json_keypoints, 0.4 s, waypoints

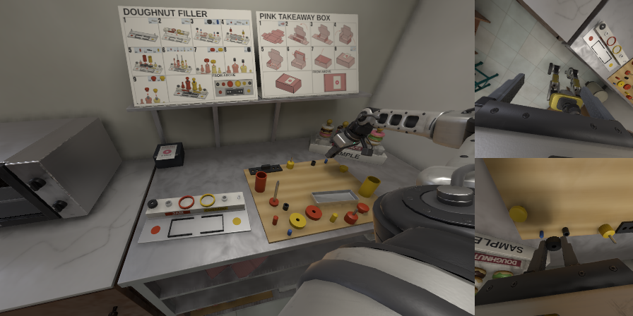R 309 -722 96, 36 -11 -93, 27 96 -1, 27. L 330 200 468, 0 0 -100, 0 -100 0, 110. Base. Head -38 36. Camera 109 -53 485, 64 -49 -59, -61 -79 0
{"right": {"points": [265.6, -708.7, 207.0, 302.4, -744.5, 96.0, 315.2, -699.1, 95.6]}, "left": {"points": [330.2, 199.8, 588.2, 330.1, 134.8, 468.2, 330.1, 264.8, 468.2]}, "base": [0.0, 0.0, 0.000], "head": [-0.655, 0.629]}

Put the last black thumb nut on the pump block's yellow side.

{"right": {"points": [282.8, -648.6, 220.8, 329.4, -650.6, 109.7, 325.5, -629.6, 109.8]}, "left": {"points": [330.1, 199.7, 588.3, 330.1, 134.7, 468.3, 330.0, 264.7, 468.3]}, "head": [-0.654, 0.628]}
